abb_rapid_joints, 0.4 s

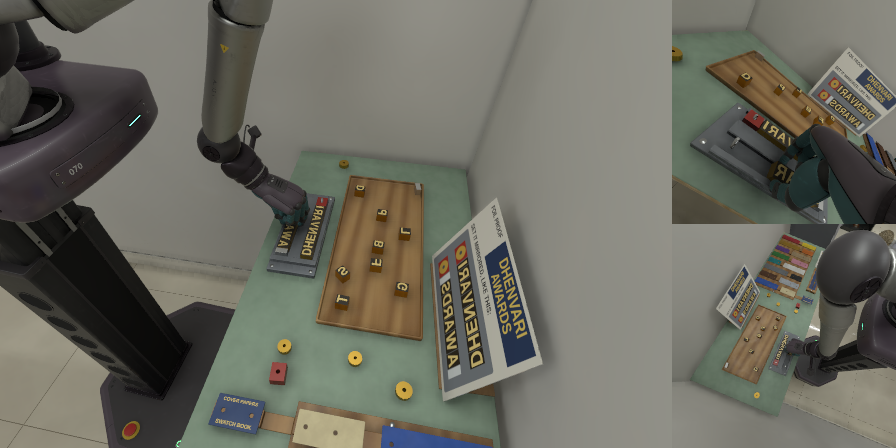R joints -34 76 13 121 37 -59 -1, 335 214 37, 2 0 -100, 100 6 2, 14, tips 15 27 124, 15 66 126, 7 44 65, -10 42 58, -21 42 52. Torso joints 867. Base. Camera 546 -294 610, -14 67 -73, 98 22 1
MoveAbsJ [-34.0,75.6,13.4,121.1,36.7,-58.8,-1.3], vmax, fine, tool0;
g_MoveTo 13.6;
Set_thumb [15.3,26.7,124.3];
Set_index [15.1,66.1,125.6];
Set_middle [6.9,44.4,64.5];
Set_ring [-9.8,41.7,57.9];
Set_little [-21.4,41.5,52.4];
Set_torso [867.2];
Set_base [0.0,0.0,0.0];

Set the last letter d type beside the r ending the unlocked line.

MoveAbsJ [-34.3,69.0,14.5,122.0,41.6,-54.7,-5.2], vmax, fine, tool0;
g_MoveTo 20.8;
Set_thumb [15.3,22.1,124.3];
Set_index [15.1,71.2,125.6];
Set_middle [5.9,43.3,72.0];
Set_ring [-9.8,40.7,61.9];
Set_little [-21.4,40.0,54.9];
